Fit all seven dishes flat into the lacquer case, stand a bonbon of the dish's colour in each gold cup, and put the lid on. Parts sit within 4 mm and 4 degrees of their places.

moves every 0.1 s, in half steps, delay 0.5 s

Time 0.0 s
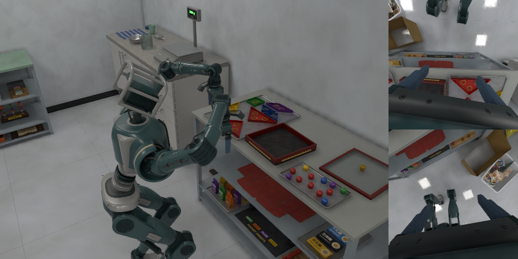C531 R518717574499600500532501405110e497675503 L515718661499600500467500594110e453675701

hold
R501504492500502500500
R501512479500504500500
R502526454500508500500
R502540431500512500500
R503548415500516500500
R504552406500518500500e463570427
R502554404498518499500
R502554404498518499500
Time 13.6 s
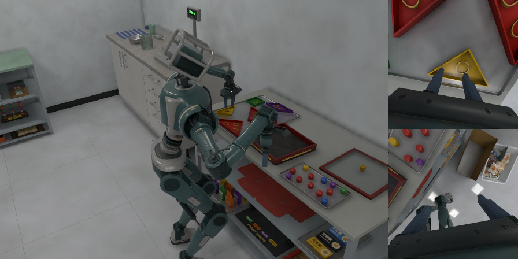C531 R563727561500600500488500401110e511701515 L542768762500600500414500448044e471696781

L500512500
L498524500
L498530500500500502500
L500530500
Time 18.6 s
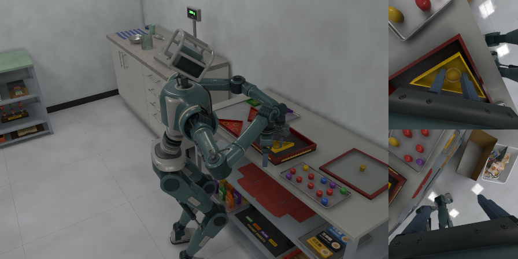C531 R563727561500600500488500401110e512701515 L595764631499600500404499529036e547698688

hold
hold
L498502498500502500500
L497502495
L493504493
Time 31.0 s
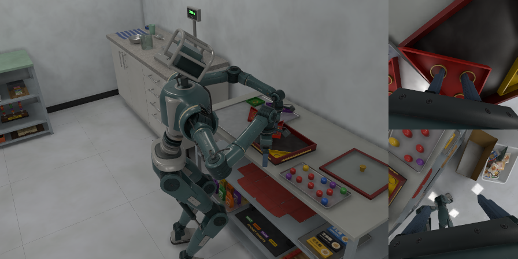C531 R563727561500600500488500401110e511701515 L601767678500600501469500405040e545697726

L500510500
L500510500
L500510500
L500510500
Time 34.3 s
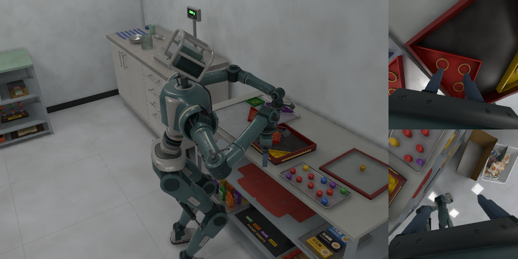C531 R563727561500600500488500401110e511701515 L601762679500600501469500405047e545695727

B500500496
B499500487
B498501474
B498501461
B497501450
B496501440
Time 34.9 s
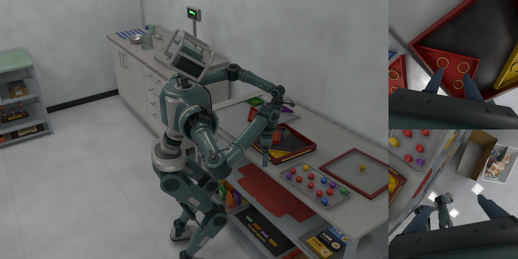C531 R563727561500600500488500401110e511701515 L601760678500600500469500405047e545693727

B496502432
B496502426
B495502422
B495501419
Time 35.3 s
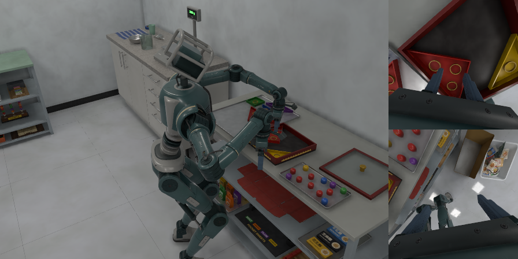C531 R555727554500600500479500402110e497701512 L603760668500600500462500408047e552693719

B495502419
B496502421
B496502426
B496501433
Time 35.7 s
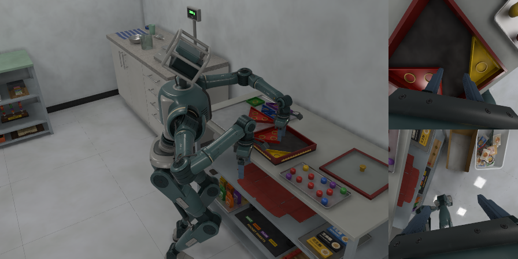C531 R537727541500600500463500407110e475701510 L603760645500600500446500416047e561693706

B496501441
B497501450
B498501461
B498501473
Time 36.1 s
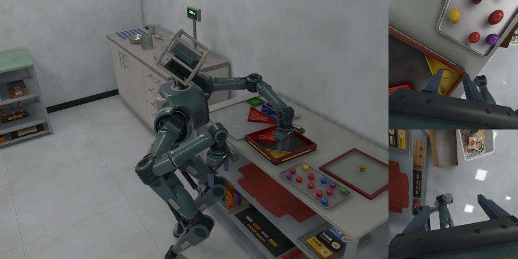C531 R509727529500600500442500418110e441701513 L598760614500600500428500430047e571693684

B499500486
hold
hold
hold
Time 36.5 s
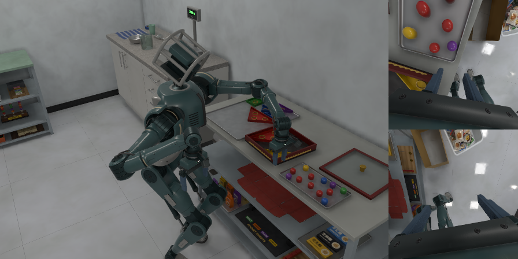C531 R484727524500600500428500431110e414701522 L588760591500600500416500445047e575693663

hold
hold
hold
E509500
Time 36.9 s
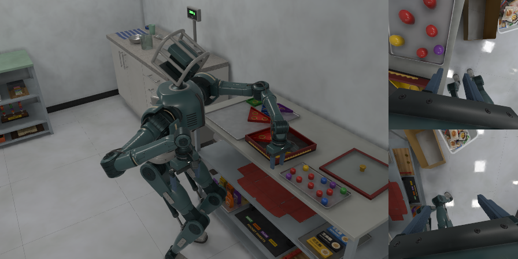C531 R479727524500600500425500434110e410701523 L585760587500600500414500449047e575693661

E533501
E566502
E600503
E626503
E638503
E635503
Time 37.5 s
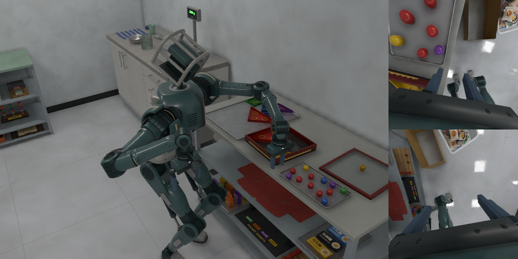C531 R480727524500600500425500434110e410701523 L585760587500600500414500448047e575693661

E617503
E586502
hold
hold
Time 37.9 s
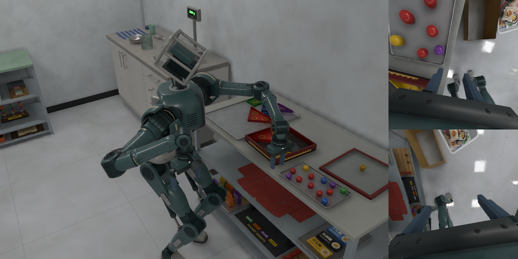C531 R480727524500600500425500434110e410701523 L585760587500600500414500448047e575693661

hold
hold
hold
hold
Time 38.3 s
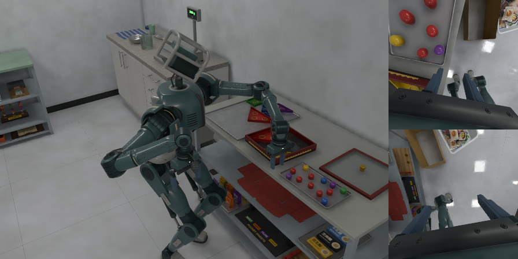C531 R480727524500600500425500434110e410701523 L585760587500600500414500448047e575693661

hold
L504500517500496500495
L507500538500490500500
L515502570500482500500
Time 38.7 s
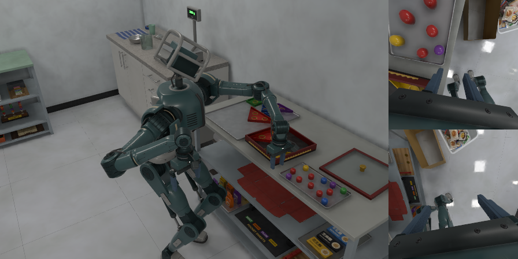C531 R480727524500600500425500434110e410701523 L585760587500600500414500448047e575693661

L519504596500476500500
L524504611500472500500
L524504615500472500500
L524504615502472501500
L524504615502472501500
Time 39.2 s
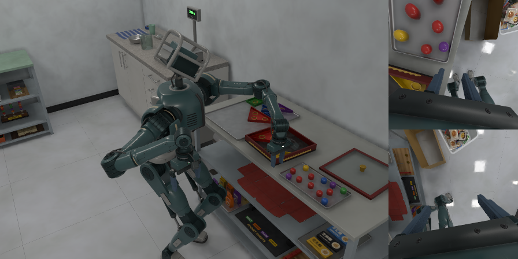C531 R480727524500600500425500434110e410701523 L586760592500600500417500444042e576693664

L526502616500470500500
L524504615500470500500e483498604
L524504615501472503500e476498599
L525504613502472501500e470502594
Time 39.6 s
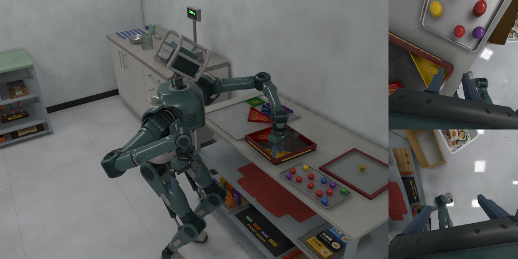C531 R480727524500600500425500434110e410701523 L592761618500600500431500428042e581691691

L524504615502472501500e464504591
L522504614500472500500
L525502613500470500500
L524504615502470501500
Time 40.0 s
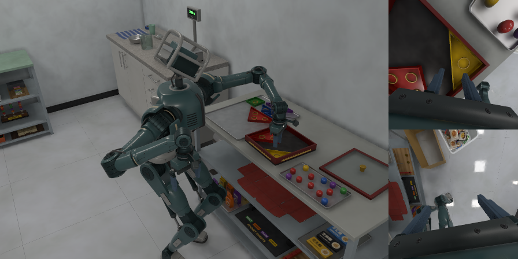C531 R480727524500600500425500434110e410701523 L596762639500600499446500416042e579691708

L525504613502472501500
L524504615500472500500
L524504615500472500500
L524504615502470501500
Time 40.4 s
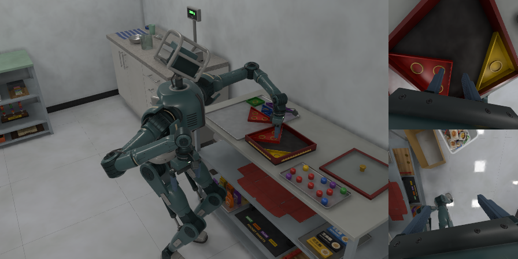C531 R479727524500600500425500434110e410701523 L602762666500600499467499406042e569693733

L525504613502472501500
L526504614500472500500
L526504616501472498500
L524504615501470498500
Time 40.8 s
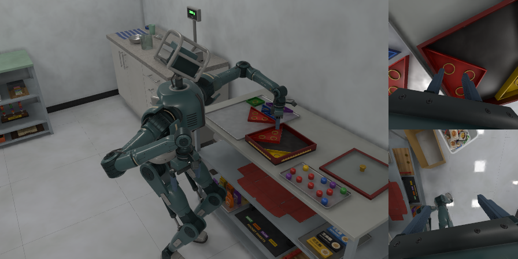C531 R480727524500600500425500434110e410701523 L606763687500600499484499401042e561696743

L523504613502470501500
L524504615502472501500
L524504615500472500500
L525504613501472498500
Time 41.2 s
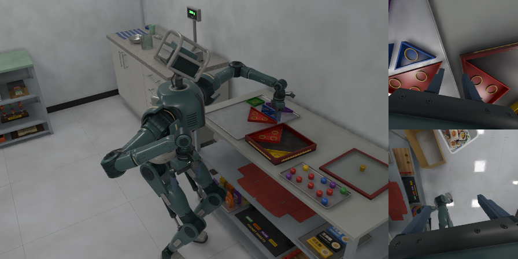C531 R479727524500600500425500434110e410701523 L611764711499600499505499400042e551699753

L525506613500472500500
L524510609500472500500
L522516595503476499500
L516520577503480499500
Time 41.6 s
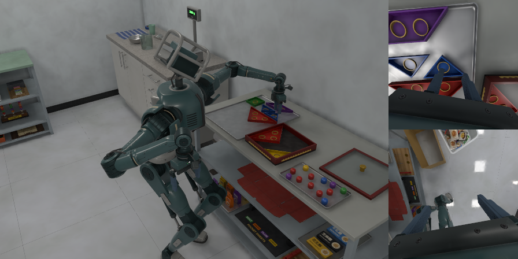C531 R480727524500600500425500434110e410701523 L617765738499600499528500404042e545700757

L512516553502486501500
L508512532500492500500
L504506515
hold
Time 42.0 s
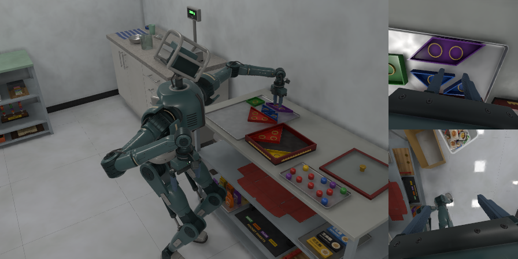C531 R480727524500600500425500434110e410701523 L622767760500600499546500411042e547700755

hold
hold
L507498494
L513498490
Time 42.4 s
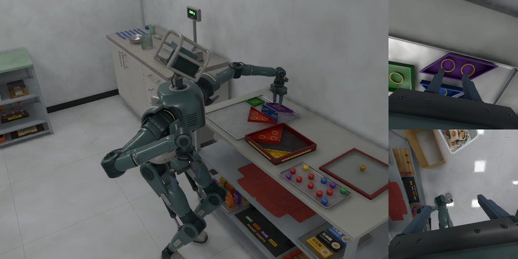C531 R480727524500600500425500434110e410701523 L623769768499600499552500415042e551700753

L516498489500502500500
L512498492
L507498494
hold
hold
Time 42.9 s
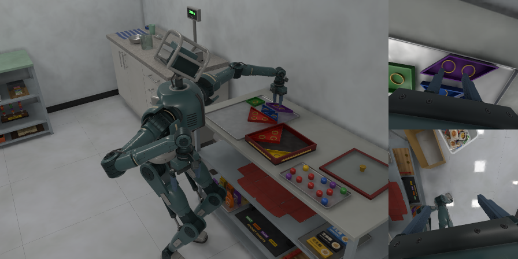C531 R479727524500600500425500434110e410701523 L624769768500600500552500415042e551700752

hold
L500512500502500501500
L500524500
L500530500
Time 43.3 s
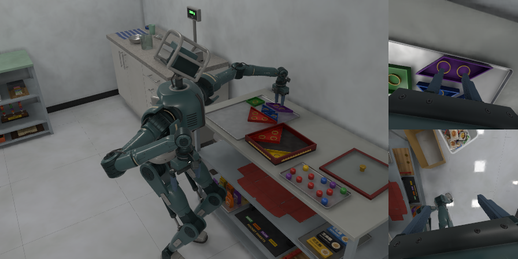C531 R480727524500600500425500434110e410701523 L626769766500600500552500414042e554700750

L502528501
L500524500
L500520500
hold
hold
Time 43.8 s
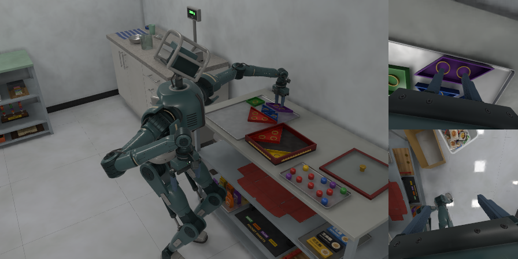C531 R480727524500600500425500434110e410701523 L626772766499600501552501414042e555701749

L500500500
hold
L500500500501500498495
hold
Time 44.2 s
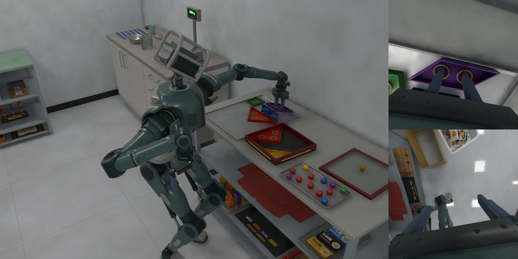C531 R480727524500600500425500434110e410701523 L626777766499600501552501414042e556702749

L500500500500500500495
L499500502500500500495
hold
L500500500500500500495
hold
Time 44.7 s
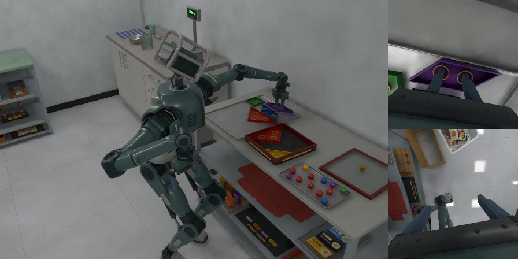C531 R480727524500600500425500434110e410701523 L626777766500600501552501414038e555702749

L500500500500500500495
hold
L500500500500500500495
L500498500500500500504
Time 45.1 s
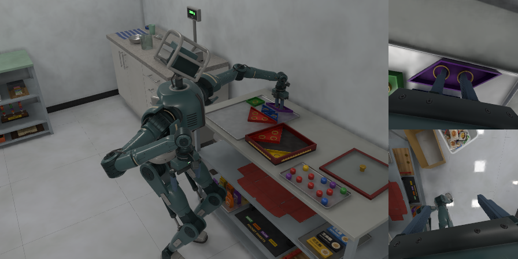C531 R480727524500600500425500434110e410701523 L626777766500600501552501414032e555702749

L500484500
L500468500
L501450498
L497440492
L488444473
L479458449500502500500
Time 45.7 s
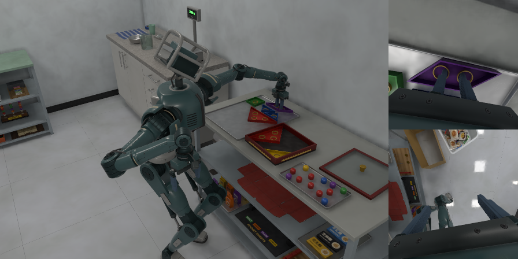C531 R480727524500600500425500434110e410701523 L626777766500600501552501414028e555702749

L470478424
L463492405499502502500
L459498395
L457500394499502502500
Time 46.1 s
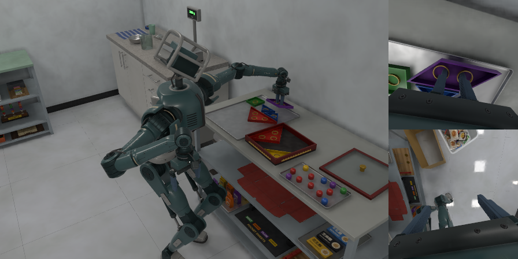C531 R480727524500600500425500434110e410701523 L626766765500600501552501414028e551700753

L457500394
L457500394497502501500
L459502395
L459502395
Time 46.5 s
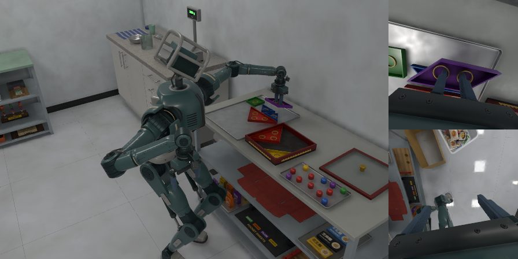C531 R480727524500600500425500434110e410701523 L620762751500600501551501414028e545700757

L459500395500502500500
L459500395
L459500395499502502500
L459500395497502501500
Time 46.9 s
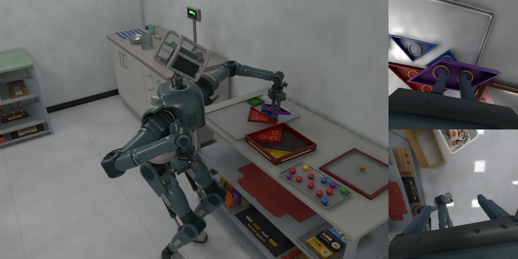C531 R480727524500600500425500434110e410701523 L612762729500600501550501413028e542700758

Re501500498 L458500396e543490466
L458500396e546488459
L459498395500502500500e552486451
L458500396
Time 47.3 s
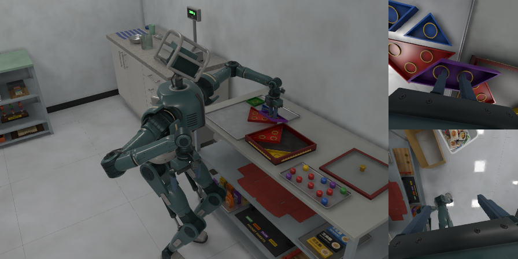C531 R479727524500600500425500434110e410701523 L602762705500600501549501413028e548700755

L460500397499502502500
L460506402497502501500
L465514415
L473518432
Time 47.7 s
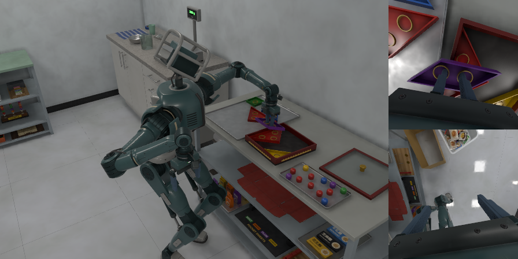C531 R480727524500600500425500434110e411701523 L593762683500600501548500412028e558698747

L483516453500502500500
L491510472
hold
L499502497
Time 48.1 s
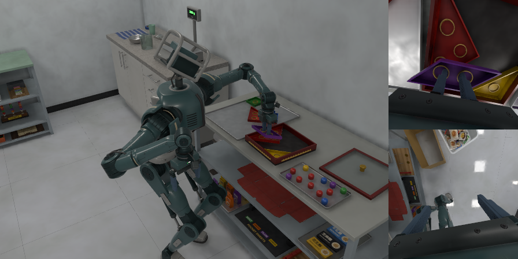C531 R480727524500600500425500434110e411701523 L585763662500600500547500412028e569697733

L500500500
hold
hold
L497500503
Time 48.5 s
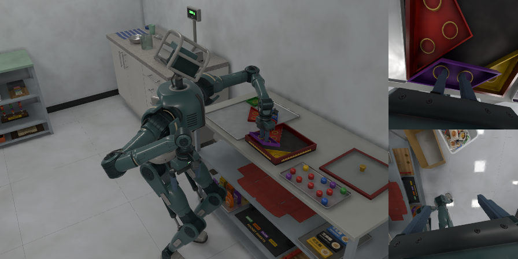C531 R480727524500600500425500434110e411701523 L582765654500600501546500411028e572698727

L494502504
L493504506
L493504506
L493506506502500501500
L494508504
